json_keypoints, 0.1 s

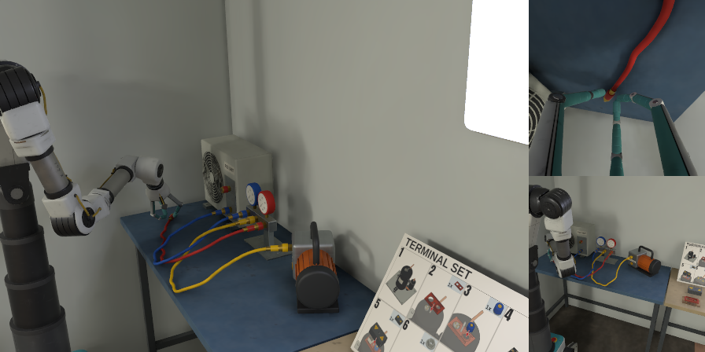R 515 181 31, 31 51 -80, -80 59 7, 17, tips 0 -33 199, 6 3 200, -5 2 200. Base. Camera -146 -1714 815, 47 82 -31, 86 -51 -4
{"arm": {"points": [478.1, 119.7, 128.0, 529.6, 169.9, 30.2, 499.8, 191.8, 32.8], "thumb": [0.0, -32.6, 199.3], "index": [5.9, 2.8, 199.9], "middle": [-5.2, 2.3, 200.1]}, "base": [0.0, 0.0, 0.000]}

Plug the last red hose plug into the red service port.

{"arm": {"points": [478.0, 120.4, 112.2, 523.1, 175.2, 14.9, 506.9, 187.3, 16.3], "thumb": [0.0, -27.6, 199.3], "index": [2.7, 1.3, 199.6], "middle": [-2.2, 0.9, 199.9]}, "base": [0.2, 0.1, 0.000]}
